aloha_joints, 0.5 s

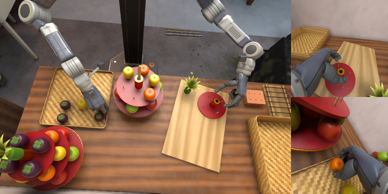R joints 38 57 -89 75 60 -46 -2, 568 -95 38, 0 0 -100, 76 65 0, 45, tips 15 15 125, 24 76 125, 6 75 125, -10 40 66, -21 39 59. L joints 85 48 -62 69 80 -58 1, 516 484 116, 27 -56 -79, -90 -43 -1, 65, tips 15 -7 125, 24 -87 125, 7 -86 126, -10 -40 66, -22 -39 60. Torso joints 616. Base. Camera 820 94 809, -37 3 -93, -6 100 6
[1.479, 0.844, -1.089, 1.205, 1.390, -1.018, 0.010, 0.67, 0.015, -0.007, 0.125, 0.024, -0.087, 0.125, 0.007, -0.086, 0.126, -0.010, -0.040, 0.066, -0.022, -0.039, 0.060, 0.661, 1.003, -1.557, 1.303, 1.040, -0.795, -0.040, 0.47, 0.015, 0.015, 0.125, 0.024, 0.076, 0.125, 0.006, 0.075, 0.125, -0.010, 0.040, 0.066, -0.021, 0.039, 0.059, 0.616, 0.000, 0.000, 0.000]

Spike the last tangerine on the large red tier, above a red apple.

[1.479, 0.842, -1.089, 1.205, 1.390, -1.018, 0.008, 0.68, 0.015, -0.007, 0.125, 0.024, -0.087, 0.125, 0.007, -0.087, 0.126, -0.010, -0.040, 0.066, -0.021, -0.039, 0.060, 0.669, 1.083, -1.516, 1.398, 1.067, -0.893, 0.025, 0.26, 0.016, 0.041, 0.119, 0.023, 0.060, 0.122, 0.006, 0.061, 0.122, -0.010, 0.040, 0.061, -0.020, 0.040, 0.054, 0.617, 0.000, 0.000, 0.000]
